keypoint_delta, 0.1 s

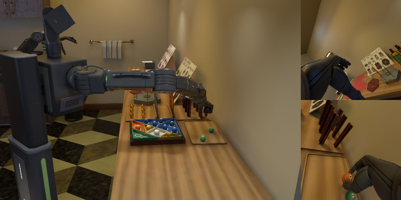R 283 531 1339, 4 100 3, 70 -5 71, 12, tips 13 21 104, 13 54 105, 5 37 54, -8 34 49, -18 34 44. L -510 209 1728, 57 76 30, -67 64 -36, 81, tips 13 10 103, 18 -89 104, 3 -90 105, -11 -90 102, -24 -88 86. Base. Camera 606, 0 31 95, 100 0 0

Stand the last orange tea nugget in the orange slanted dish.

R427499499507500508481502498t501510498i501490497m500501499r500501499l500501499 L500500500 B500500500
